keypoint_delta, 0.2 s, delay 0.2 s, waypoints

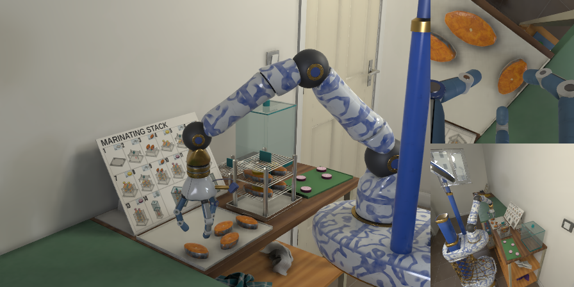R -47 623 1226, 1 100 0, -61 1 -79, 62, tips 0 -39 147, 34 19 147, -34 20 146. Base. Camera 704, 0 30 95, 100 1 0

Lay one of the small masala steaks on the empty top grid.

R487519480501501503497500495t500500500i500500500m501500501 B500500500
